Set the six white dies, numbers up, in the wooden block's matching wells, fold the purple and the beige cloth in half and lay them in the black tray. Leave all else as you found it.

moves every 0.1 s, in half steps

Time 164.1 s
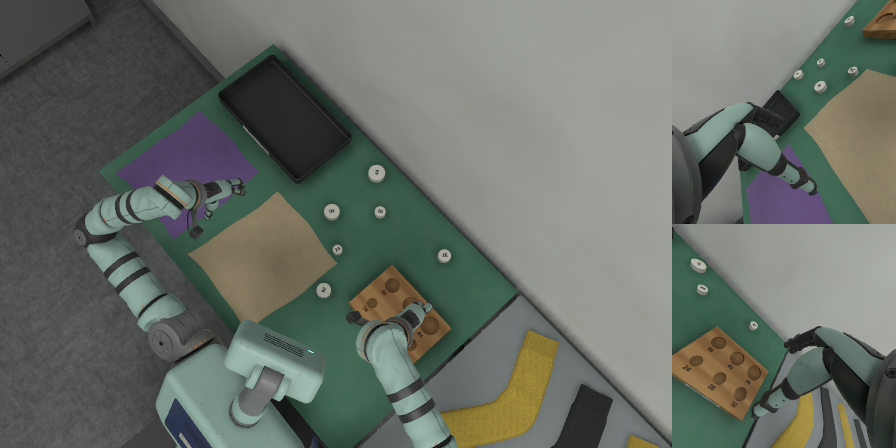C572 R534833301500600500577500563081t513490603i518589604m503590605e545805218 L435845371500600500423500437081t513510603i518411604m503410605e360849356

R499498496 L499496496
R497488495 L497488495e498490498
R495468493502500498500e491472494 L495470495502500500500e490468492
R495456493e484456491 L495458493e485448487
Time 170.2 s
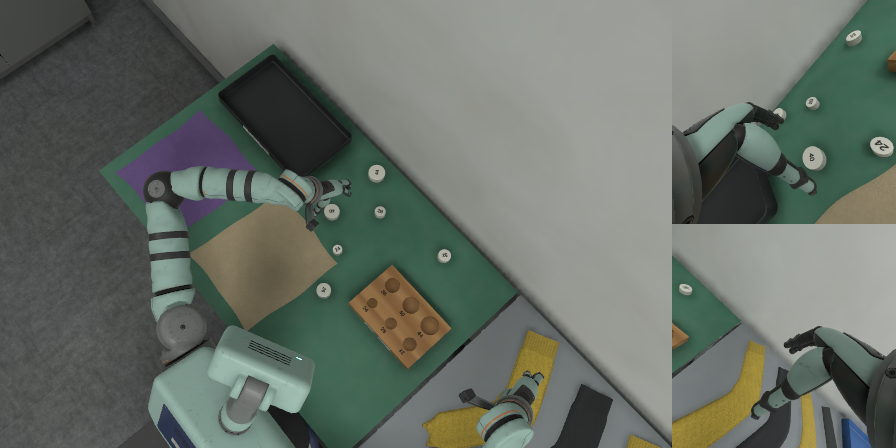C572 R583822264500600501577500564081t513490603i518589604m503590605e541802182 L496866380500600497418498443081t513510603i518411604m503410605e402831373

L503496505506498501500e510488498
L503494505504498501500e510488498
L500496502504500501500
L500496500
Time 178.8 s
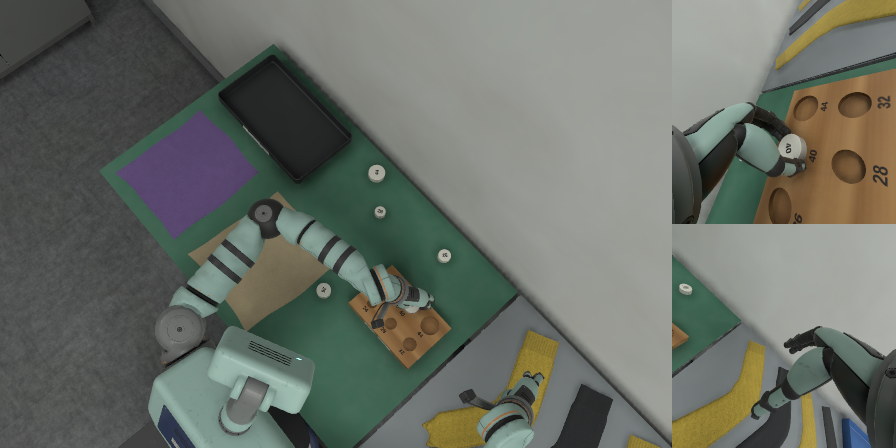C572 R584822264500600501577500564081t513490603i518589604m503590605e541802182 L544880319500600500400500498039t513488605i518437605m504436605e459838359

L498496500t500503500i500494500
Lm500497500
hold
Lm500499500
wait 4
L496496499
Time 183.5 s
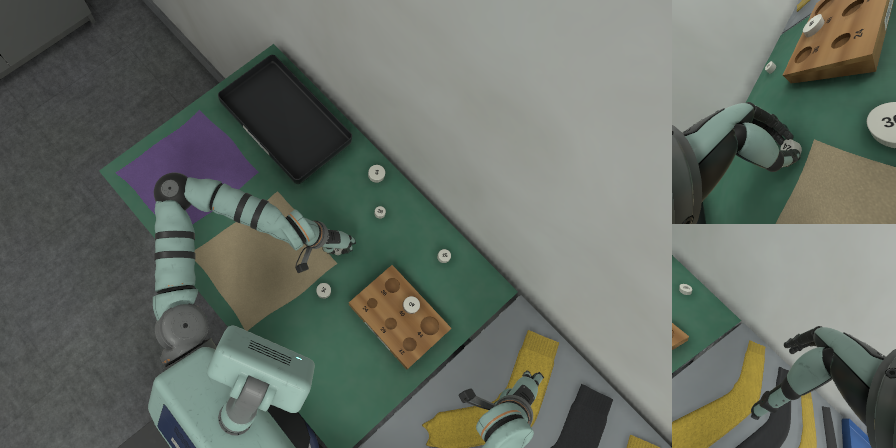C572 R583822264500600501577500564081t513490603i518589604m503590605e541802182 L500885355500600500401500484016t513474604i518448605m503445605e406837375

L499448496
L507434484
L520432466e532470498
L535456438500502500500e561482498
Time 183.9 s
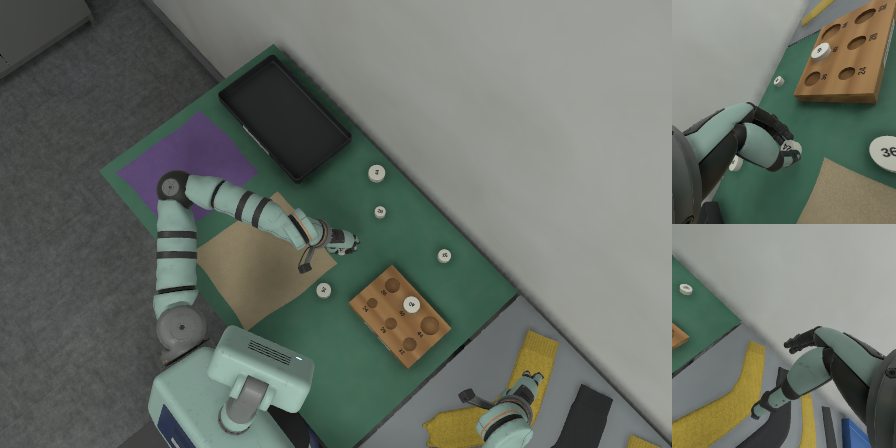C572 R583822264500600501577500564081t513490603i518589604m503590605e541802182 L503872350500600500401500484016t513475604i518448604m503445605e409832374

L547482417500504500500e585492496
L553496408t501483494e596498491
L553496406500502498500t501480493i499509497e597498485
L550500411500504498500t501478491i499511496m501509497
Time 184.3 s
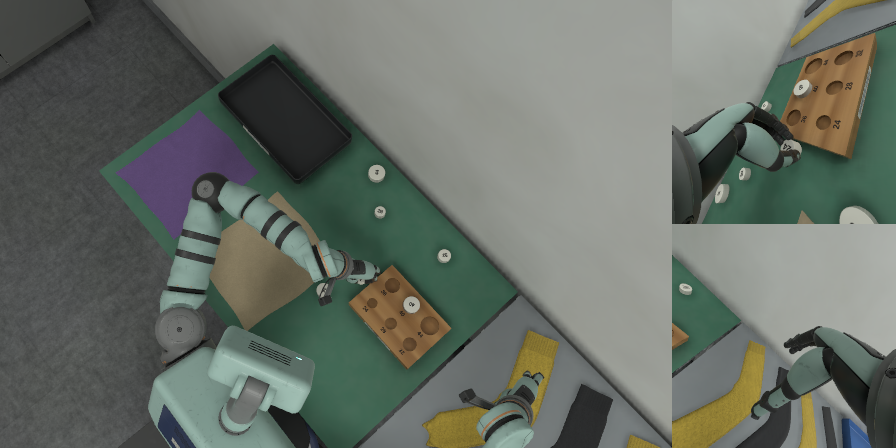C572 R584822264500600500577500564081t513490603i518589604m503590605e541802182 L515872330500600500401500486015t513474604i518448604m503445605e429830372

L545506420t502477491i499512496
L528518446t502476490i499514495m501511496
L511526473
L502518491t501480492i500512495m500511496
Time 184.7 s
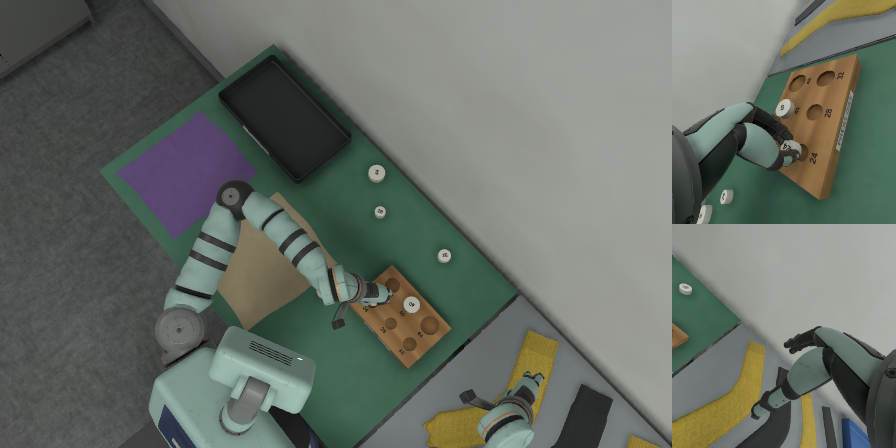C572 R584822264500600501577500564081t513490603i518589604m503590605e541802182 L521876320500600500401500487015t513474604i517448604m504445605e442831368

Lt501484495i500509497m500509497
Li500508497
L498496498500502500500
Lt500484495
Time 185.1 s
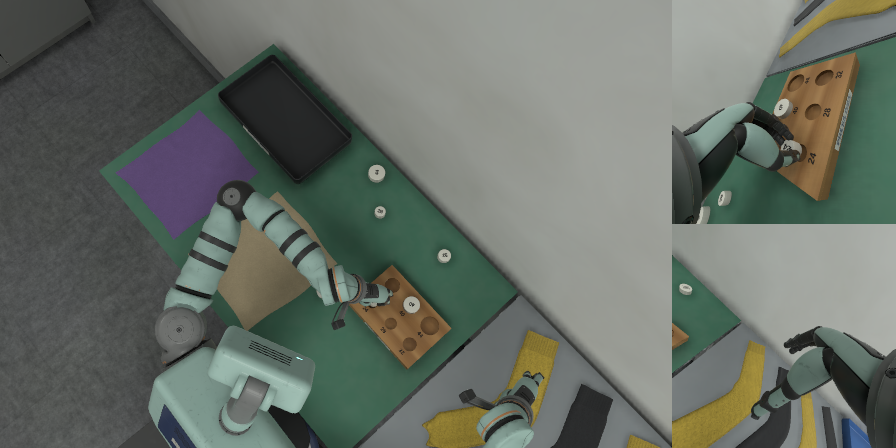C572 R584822264500600501577500564081t513490603i518589604m503590605e541802182 L521877320500600500401500488015t512474604i518449604m503445605e442832368

hold
Li499507498m501508497
hold
L496496501
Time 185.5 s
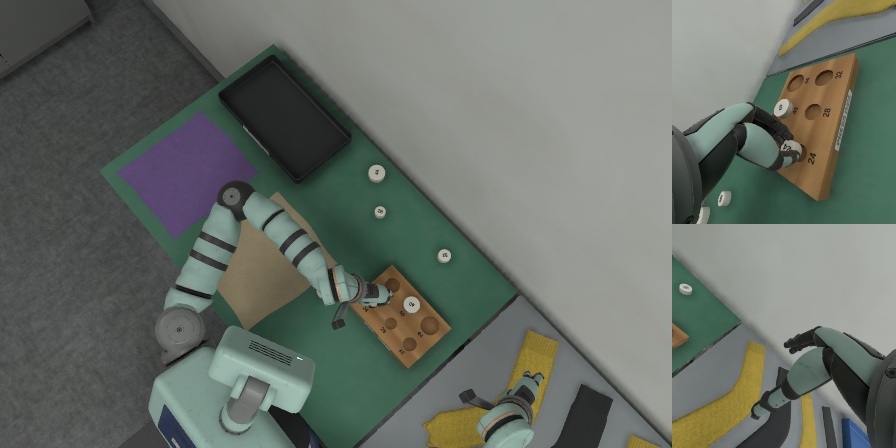C572 R584822264500600501577500564081t513490603i518589604m503590605e541802182 L521877320500600500401500488016t512475604i518448605m504445605e442832368

Lt501485495
L496498501
Li500507498
hold
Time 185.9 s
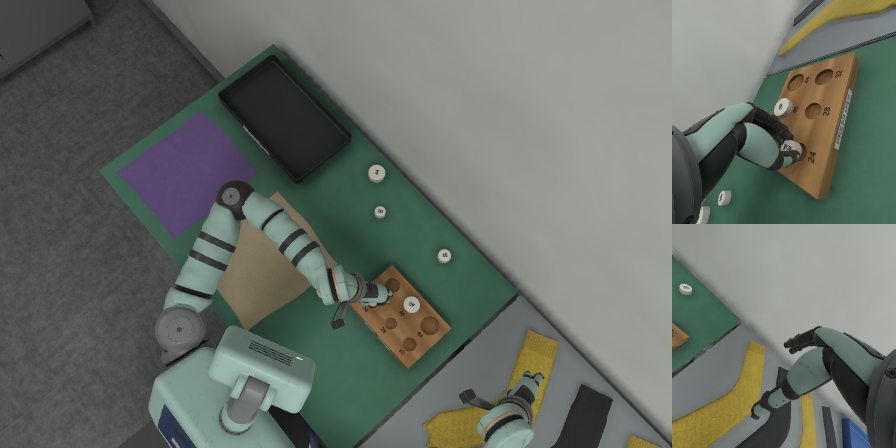C572 R584822264500600501577500564081t513490603i518589604m503590605e541802182 L521877320500600500401500488016t512475604i518448605m504445605e442832368

hold
L498498498
L497500496
L497502495
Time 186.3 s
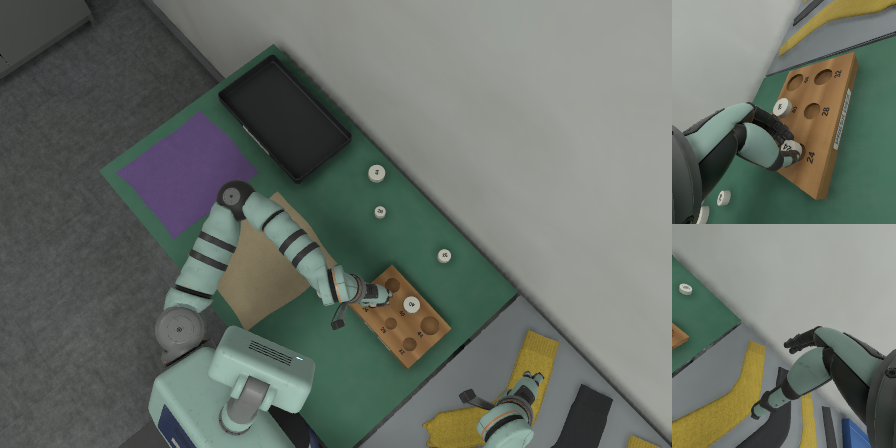C572 R584822264500600501577500564081t513490603i518589604m503590605e541802182 L521877320500600500401500488016t512475604i518448605m504445605e442832368

L497504496
L498504498
L498504500
L498504500
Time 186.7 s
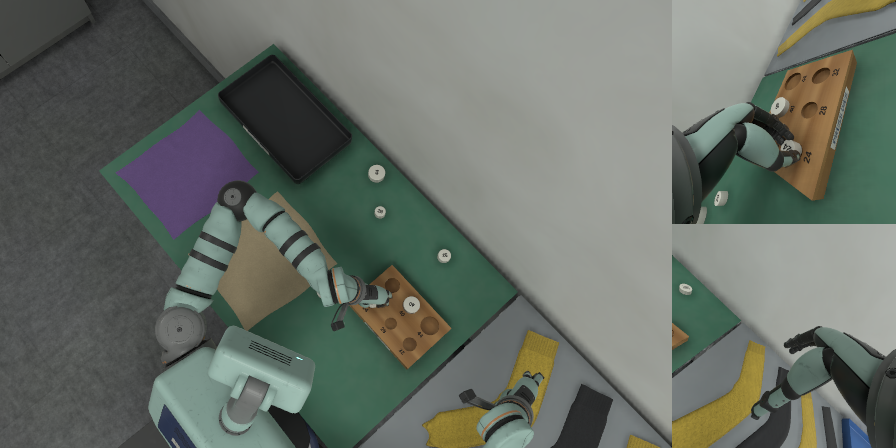C572 R584822264500600501577500564081t513490603i518589604m503590605e541802182 L521878320500600500401500488016t512475604i518449605m504445605e443833368

L498506500
Li499506498
L498500498
hold
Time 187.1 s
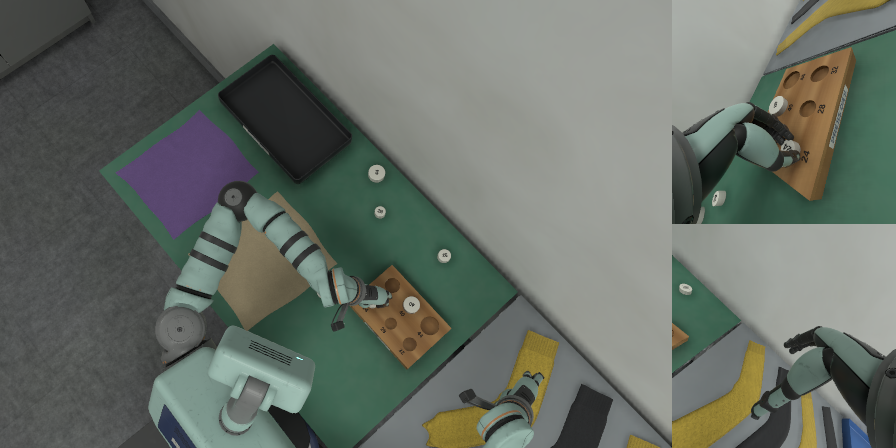C572 R584822264500600501577500564081t513490603i518589604m503590605e541802182 L521880320500600500401500488016t512475604i518448605m504445605e443834368

hold
Lt501488497i499505498m500506498
Lt500496499i500502499m500502499
Lt500501500i500499500m500499500
Lt500501500i500499500
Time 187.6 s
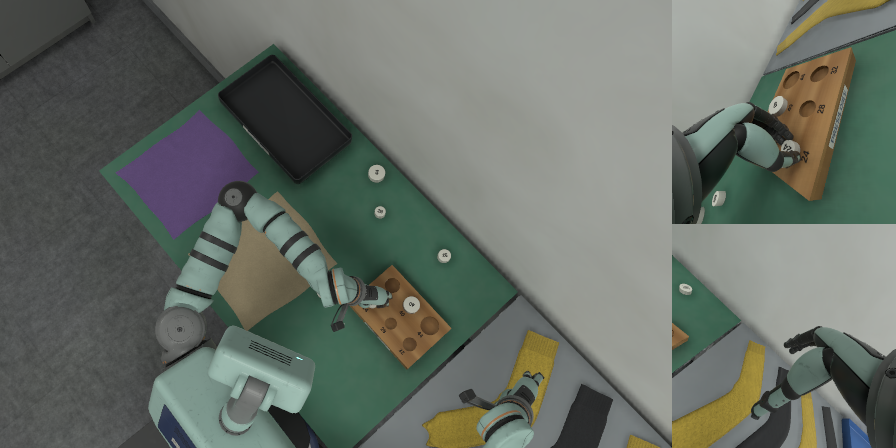C572 R584822264500600501577500564081t513490603i518589604m503590605e541802182 L521880320500600500401500488018t512476604i518447605m504444605e443834368

Lt500502500i500498500m500498500
Lt500502500i500497500m500498500
Lt500505500i500494500m500495500
Lm500496500
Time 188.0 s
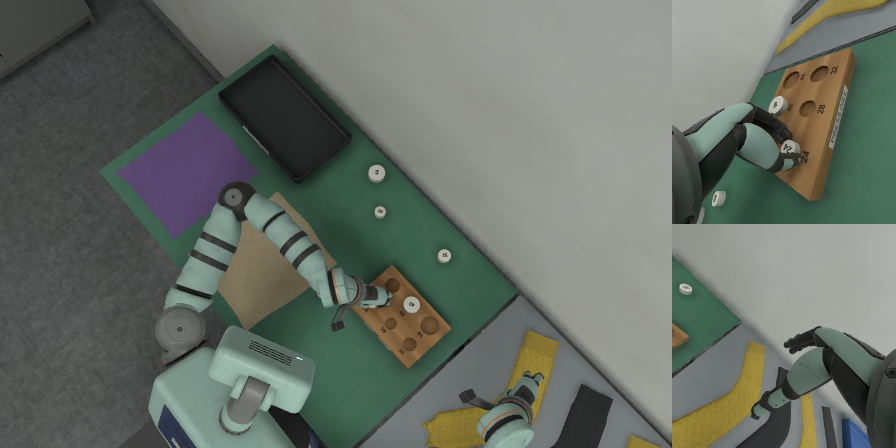C572 R584822264500600501577500564081t513490603i518589604m503590605e541802182 L521880320500600500401500488026t512480605i518443605m504440605e443834368

Li500496501m500498500
hold
Li500499500
Li500499500
Lt501500500
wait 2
L497474505
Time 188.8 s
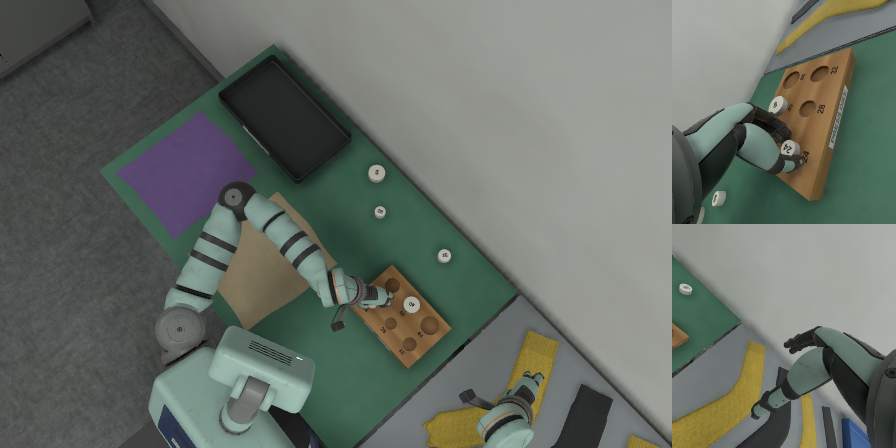C572 R584822264500600501577500564081t513490603i518589604m503590605e541802182 L521879320500600500401500488030t513482604i518439605m504439605e443834368

L499454515t500503500i500497500m500498500
L501456545500504500500t500508500i500492500m500492500
L503470579500508500500t500514500i500487500m500487500
L503486597500510500500i500489500m500488500
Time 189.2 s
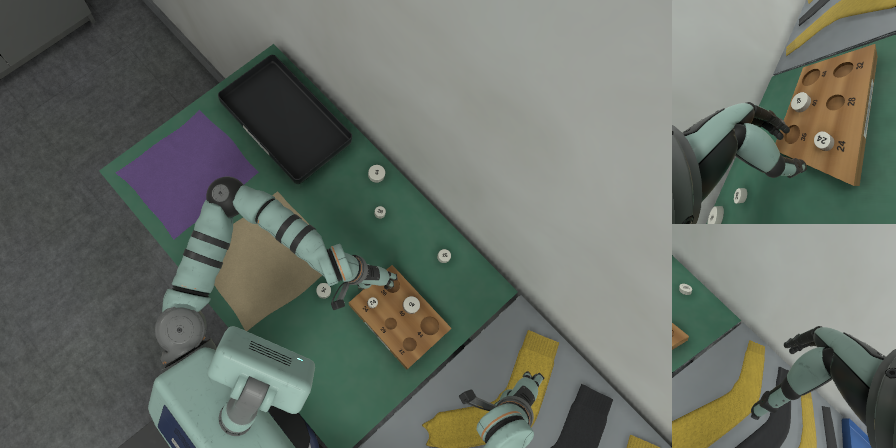C572 R584822264500600501577500564081t513490603i518589604m503590605e541802182 L522872332500600500400500492048t513491605i518430606m504430605e437832370

L504494603500510498500
L506498603500510498500
L504498601500510500500
L504496601502510500500
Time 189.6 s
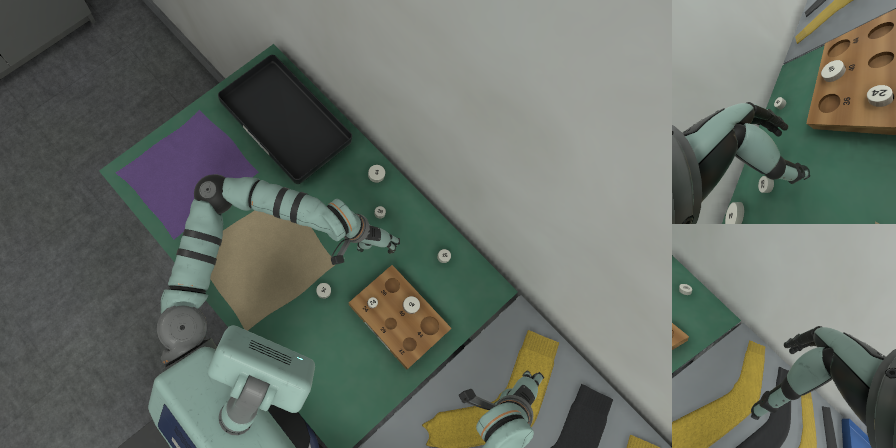C572 R584822264500600501577500564081t513490603i518589604m503590605e541802182 L523872352500600499400500499058t513496605i518426606m504425605e429836373

L506496601502510500500
L506498601502510500500
L504498601502510500500
L504498601502510500500
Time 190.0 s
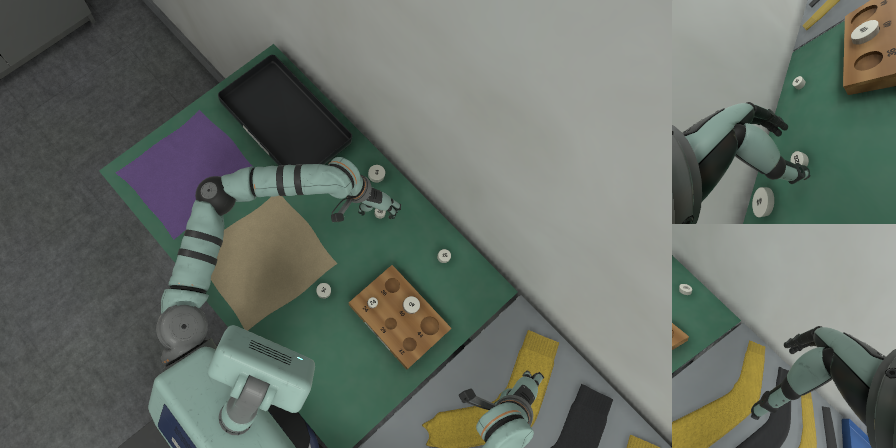C572 R584822264500600501577500564081t513490603i518589604m503590605e541802182 L524872378500600499400500508058t513496605i518426606m504425605e429840374

L506498601502510500500
L506496601502508500500
L505498599502508500500
L505510587504508497500
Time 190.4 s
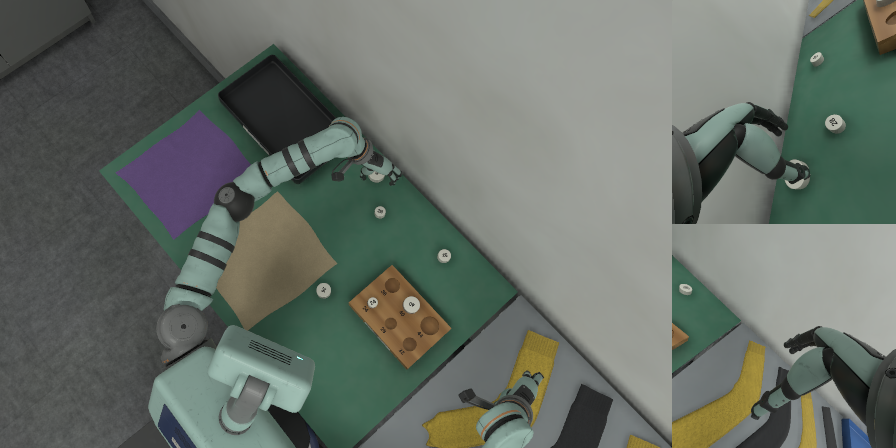C572 R584822264500600501577500564081t513490603i518589604m503590605e541802182 L525872400500600499401500515058t513496605i518426605m504425605e439843371

L504524571504508499500
L502532542
L500536512
L498522498
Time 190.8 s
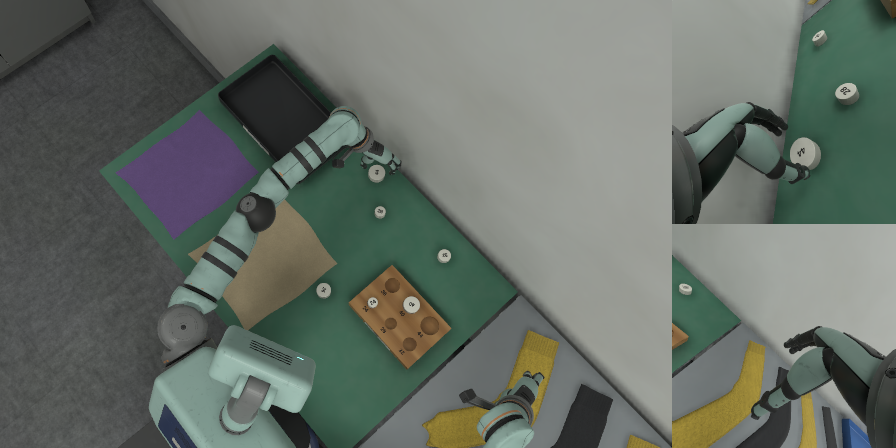C572 R584822264500600501577500564081t513490603i518589604m503590605e541802182 L526880408500600499402500518058t513496605i518426605m504425605e451844365

L495504497502500500500
hold
hold
hold
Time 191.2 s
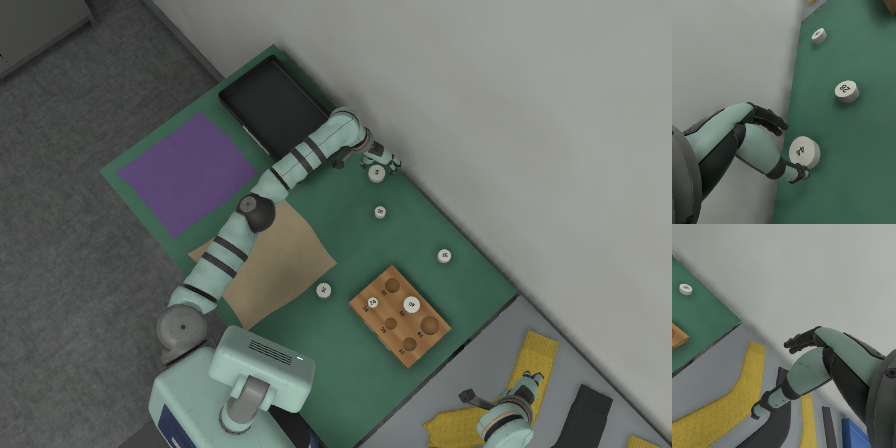C572 R584822264500600501577500564081t513490603i518589604m503590605e541802182 L526880409500600500402500518058t513496605i518426605m504425605e451844365

hold
L492510491
L489522488t500497500i500502500m500503500
L492524489t500491500i500508500m500508500
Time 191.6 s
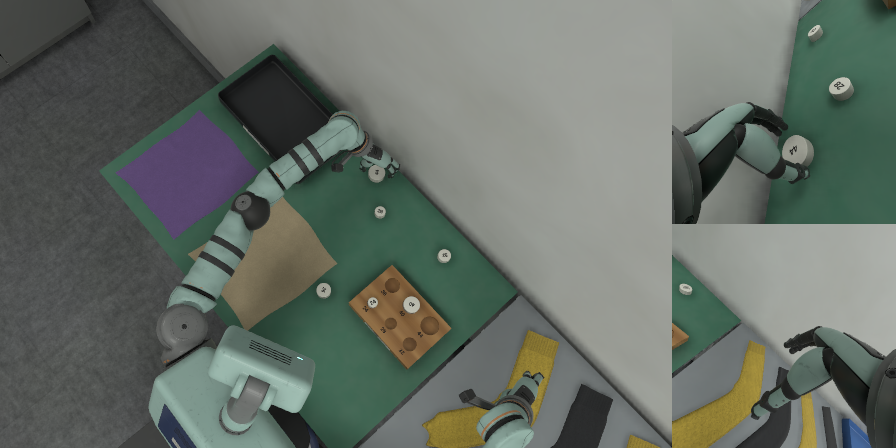C572 R584822264500600501577500564081t513490603i518589604m503590605e541802182 L525884408500600500402500518056t513495605i518427605m504426605e448847367

L495518495t500488500i500511500m500512500
L495510497t500493500i500508500m500508500
Lt500493499m500502499
Lt501485497i499508498m500504498
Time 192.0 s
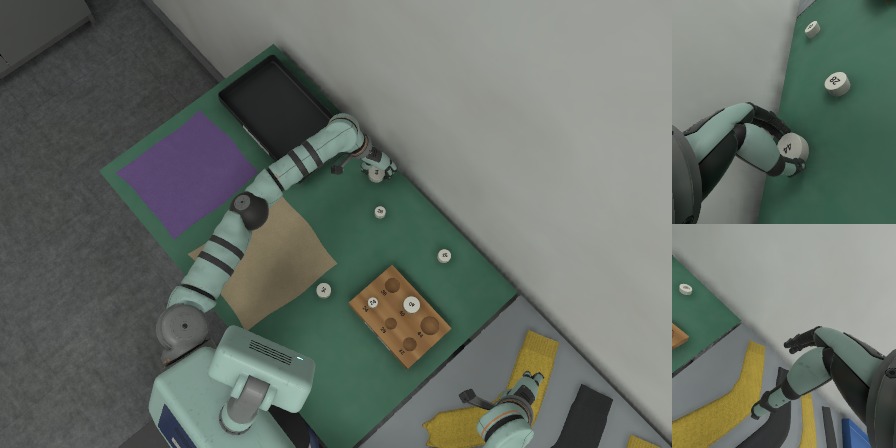C572 R584822264500600501577500564081t513490603i518589604m503590605e541802182 L525886408500600500402500518039t513486604i518435606m503434605e447849368

Lt502475494i499514497m500508498
Lt501479495
L497496495t501483497i500512498m500509499
hold
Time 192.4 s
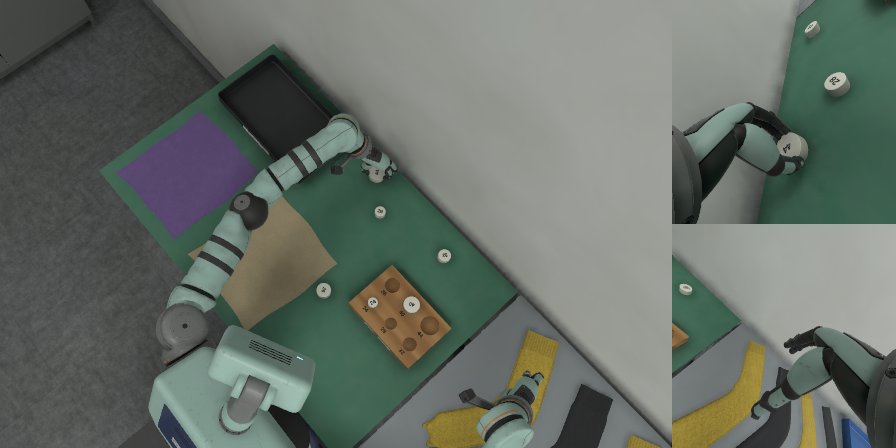C572 R584822264500600501577500564081t513490603i518589604m503590605e541802182 L525886407500600500402500518036t513484604i518437605m503435605e447849368

Li500511498
Lt501484496i499509498m501507498
Lt500485497
Lt500486498i499507499m501506499
L495496495
Lt500486497
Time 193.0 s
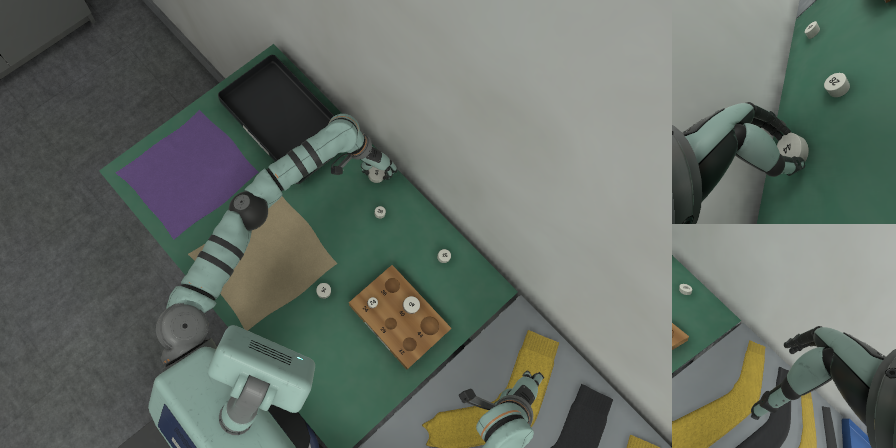C572 R584822264500600501577500564081t513490603i518589604m503590605e541802182 L525886407500600500402500518037t513485604i518437605m504435605e446849368

hold
Lt501487498
hold
L497482495
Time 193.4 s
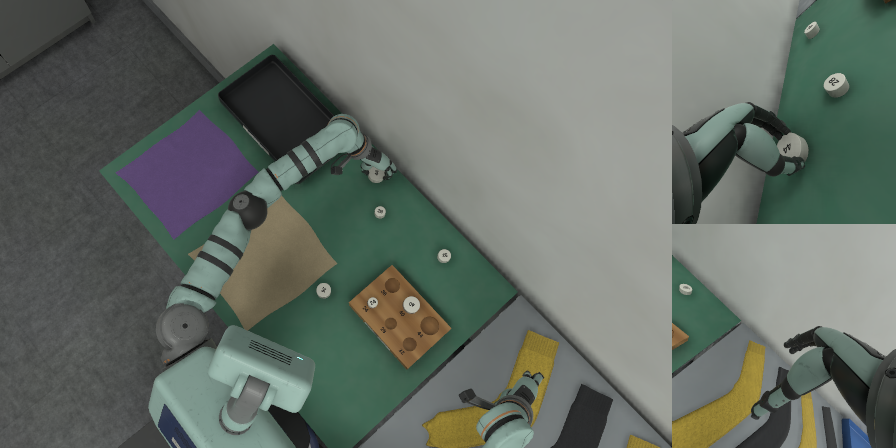C572 R584822264500600501577500564081t513490603i518589604m503590605e541802182 L525886407500600500402500518037t513485605i518437605m504435605e446849368

L497456495
L499438484
L505430464e498466498
L514444438e484474503
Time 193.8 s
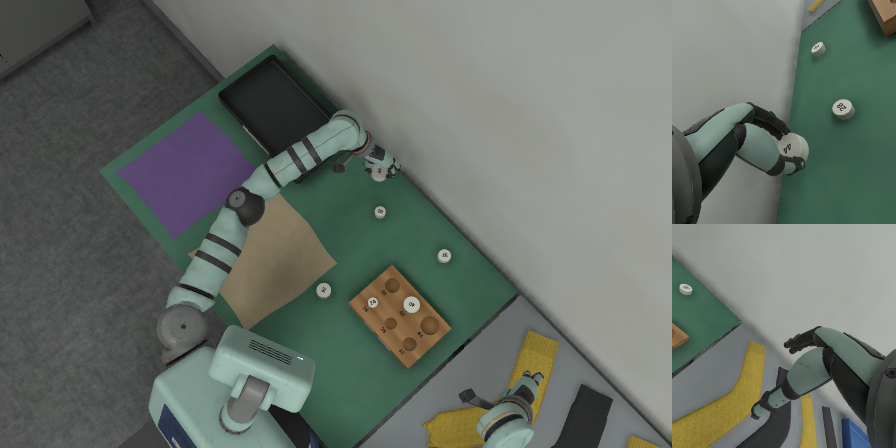C572 R584822264500600501577500564081t513490603i518589604m503590605e541802182 L526875404500600500402500518037t513485605i518437605m504435605e445843368

L521472410500498500500
L526492395498498500500t500484496i500509498
L527498391t501483496i500510498m500507498
L527500391498498500500
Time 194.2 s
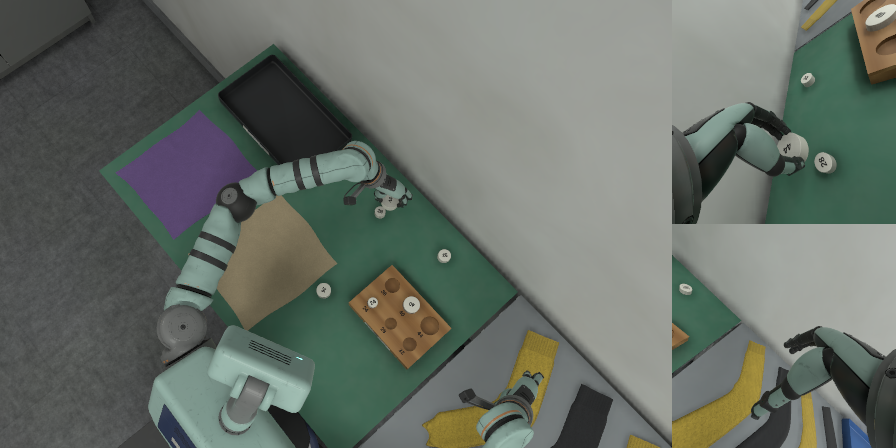C572 R584822264500600501577500564081t513490603i518589604m503590605e541802182 L533871380500600501401500517036t513485604i518437605m503435605e440842370

L527498391
L529496390t501483496
L530496392500500498500e532490486
L528496393e535486481
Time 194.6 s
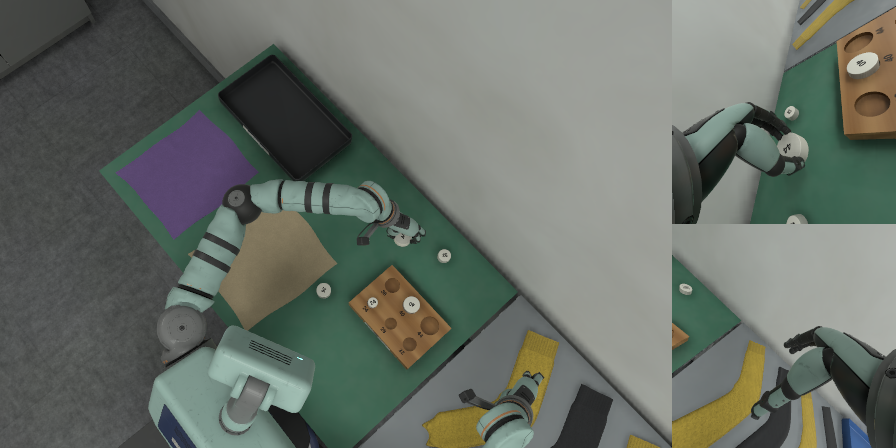C572 R584822264500600501577500564081t513490603i518589604m503590605e541802182 L539872359500600500401500516036t513485604i518437605m503435605e444840368

L528496393498498500500e542488475
L528496393
L528498393
L528496393500500498500
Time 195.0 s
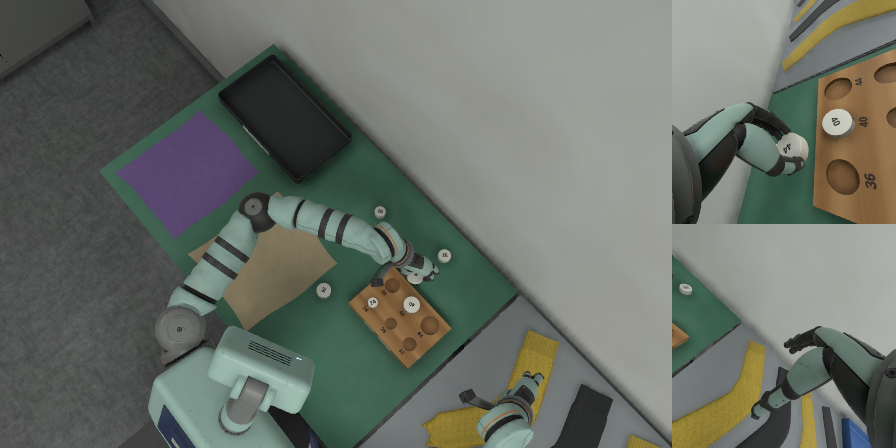C572 R584822264500600501577500564081t513490603i518589604m503590605e541802182 L547871333500600500401500515036t513485604i518437605m503435605e454836363

L528496393500498498500
L526498395
L527500399
L521510418t500485497i499508498
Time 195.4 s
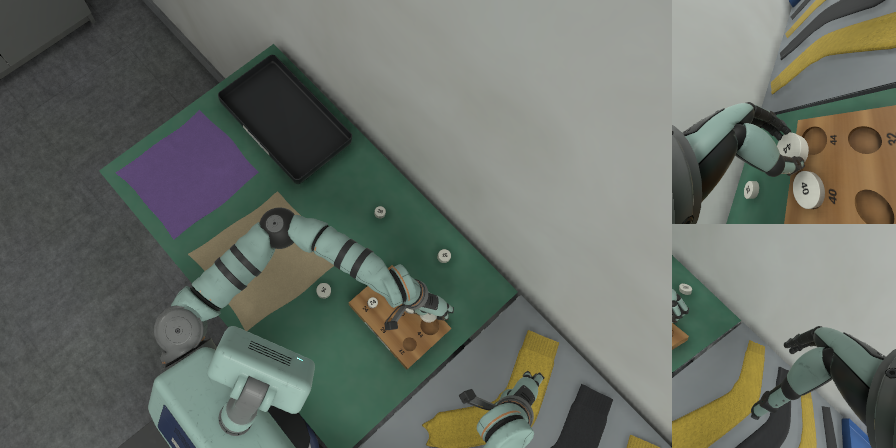C572 R584822264500600501577500564081t513490603i518589604m503590605e541802182 L554872310500600500401500514036t513485604i518437605m503435605e466834352

L509524453t500487498i499507499m500506499
L502524479500498498500t500488498
hold
Lt500487498
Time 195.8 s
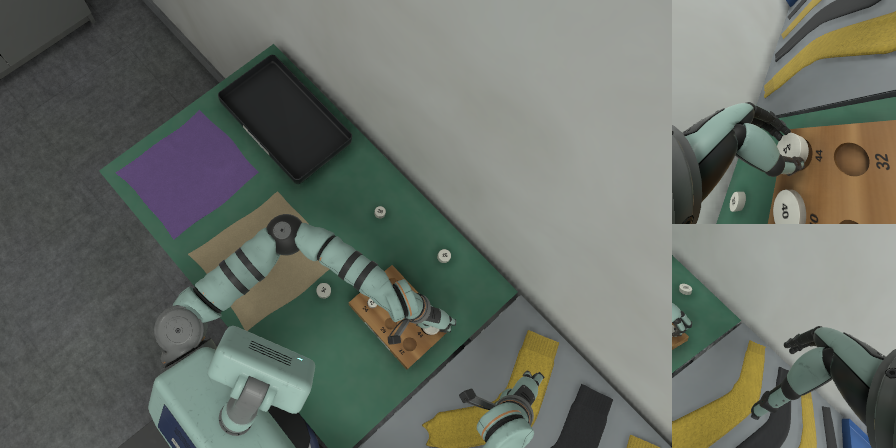C572 R584822264500600501577500564081t513490603i518589604m503590605e541802182 L555876306500600500401500513037t513485604i518437605m503435605e469836349

hold
hold
hold
hold
L499498504
